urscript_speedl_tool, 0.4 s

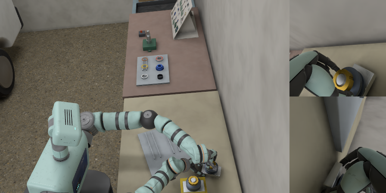R 130 1373 979, 77 60 -22, 27 0 96, 34, tips 12 7 105, 12 70 105, 6 38 53. L 161 1323 970, 0 100 0, -56 0 -83, 31, tips 13 -9 104, 13 -69 106, 6 -37 62. Base. Camera 1383, -8 66 75, 99 12 0

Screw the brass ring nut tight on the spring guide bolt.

speedl(in_tool([0.000, 0.000, 0.000, 0.00, 0.00, 0.00]), a=5) # right
rq_move(195) # right
set_thumb([0.000, 0.000, 0.000]) # right
set_index([0.000, 0.000, 0.000]) # right
set_middle([0.000, 0.000, 0.000]) # right
speedl(in_tool([0.004, -0.001, 0.002, 0.00, 0.00, 0.00]), a=5) # left
rq_move(155) # left
set_thumb([0.000, 0.000, 0.000]) # left
set_index([0.000, 0.000, 0.000]) # left
set_middle([0.000, 0.000, 0.000]) # left
set_base([0.000, 0.000, 0.000])
